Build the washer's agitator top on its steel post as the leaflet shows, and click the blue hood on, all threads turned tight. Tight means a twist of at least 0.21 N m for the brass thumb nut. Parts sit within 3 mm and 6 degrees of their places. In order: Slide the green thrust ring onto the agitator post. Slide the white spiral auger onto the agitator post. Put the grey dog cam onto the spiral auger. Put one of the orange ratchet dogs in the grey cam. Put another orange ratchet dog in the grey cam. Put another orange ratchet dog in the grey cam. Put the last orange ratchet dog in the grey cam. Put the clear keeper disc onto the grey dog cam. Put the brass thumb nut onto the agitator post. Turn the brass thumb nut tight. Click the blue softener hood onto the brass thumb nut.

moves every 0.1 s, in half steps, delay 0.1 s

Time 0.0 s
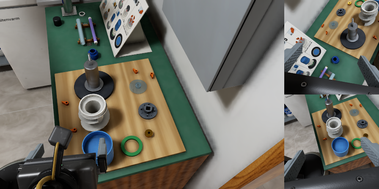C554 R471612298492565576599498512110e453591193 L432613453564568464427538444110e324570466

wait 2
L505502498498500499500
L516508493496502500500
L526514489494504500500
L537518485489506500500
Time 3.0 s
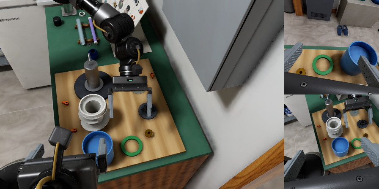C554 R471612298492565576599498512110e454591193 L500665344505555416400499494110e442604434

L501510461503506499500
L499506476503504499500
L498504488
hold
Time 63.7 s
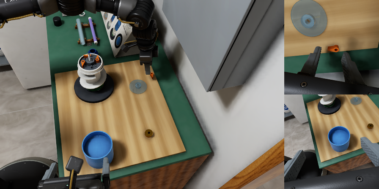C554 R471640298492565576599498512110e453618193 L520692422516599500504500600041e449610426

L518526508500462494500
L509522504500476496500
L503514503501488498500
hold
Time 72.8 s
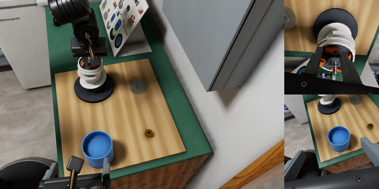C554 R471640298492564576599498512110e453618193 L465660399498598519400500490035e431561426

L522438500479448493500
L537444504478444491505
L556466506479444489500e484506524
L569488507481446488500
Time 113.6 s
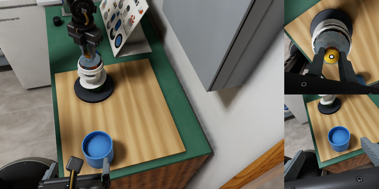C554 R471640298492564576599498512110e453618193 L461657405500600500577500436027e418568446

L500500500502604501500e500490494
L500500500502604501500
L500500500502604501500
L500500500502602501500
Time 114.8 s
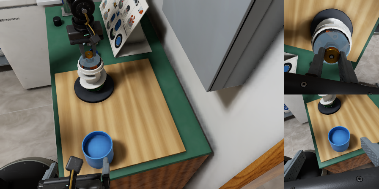C554 R471640298492564576599498512110e453618193 L461658406500600500403500477027e418567445

L500500500500604500500
L500500500500604500500
L500500500500596500500
L498500499500562500500
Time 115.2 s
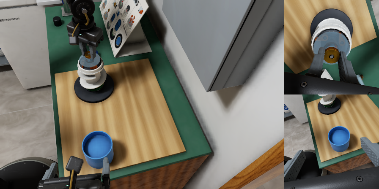C554 R471640298492564576599498512110e453618193 L461658406500600500414500551027e418567446

hold
hold
hold
L500500500500500500512
hold
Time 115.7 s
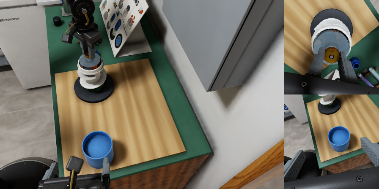C554 R471640298492565576599498512110e453618193 L461658406500600500425500566027e418567446

hold
hold
L500500500500476500500
L498500499500436500500
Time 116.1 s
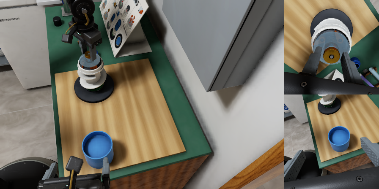C554 R471640298492564576599498512110e453618193 L461658406500600500424500565039e418568446

L498500499500408500500e502502501
L499500502500396500500
L499500502500396500500
L500500500500398500500
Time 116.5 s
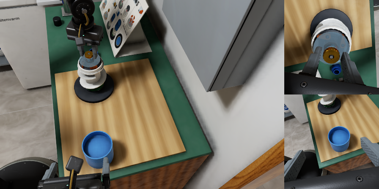C554 R471640298492564576599498512110e453618193 L461658405500600500401500512039e419568446

L500500500500396500500e503502499
L500500500500396500500
L500498500501398498500
L500500500500398500500
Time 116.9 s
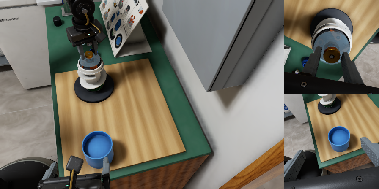C554 R471640298492564576599498512110e453618193 L461658406500600500421500439039e419569447

L500500500500396500500e503504499
L500500500500396500500
L500500500500396500500
L498500499500396500500e502504501
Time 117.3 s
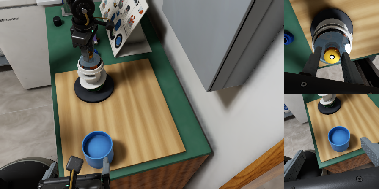C554 R471640298492565576599498512110e453618193 L461658406500600500485500401039e419571448

L500500500502396501500
L500500500500398500500
L500500500500398500500e497492497
L500500500500398500500e495482491
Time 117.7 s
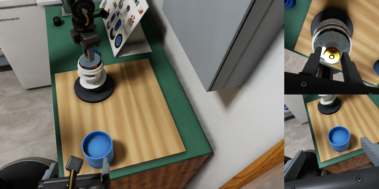C554 R471640298492564576599498512110e453618193 L461658405500600500559500419039e420572448

L500498500500396500500
L498498499500396500500
L500500500500396500500e502504501
L500500500500396500500
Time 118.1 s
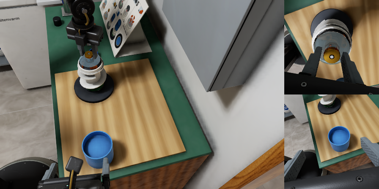C554 R471640298492564576599498512110e453618193 L461658405500600500599500483039e419571448

L500500500500396500500
L498500499500396500500e502504501
L500500500500396500500e500492496
L500500500500398500500e497484492
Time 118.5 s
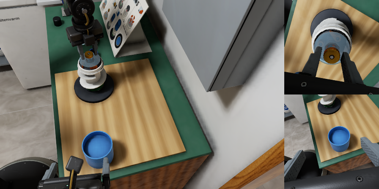C554 R471640298492564576599498512110e453618193 L461658406500600500582500557039e419572448

L500500500500398500500
L500498500500398500500
L500500500500420500500e502502501
L499500502500460500500
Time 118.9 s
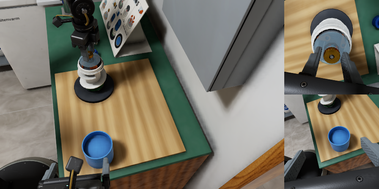C554 R471640298492564576599498512110e453618193 L461658405500600500519500598039e419571447

hold
hold
L501500498500502500461
hold
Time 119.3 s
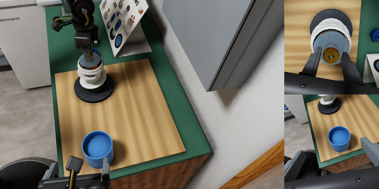C554 R471640298492564576599498512110e453618193 L461658406500600500502500600039e419571447

L500500500
hold
hold
hold
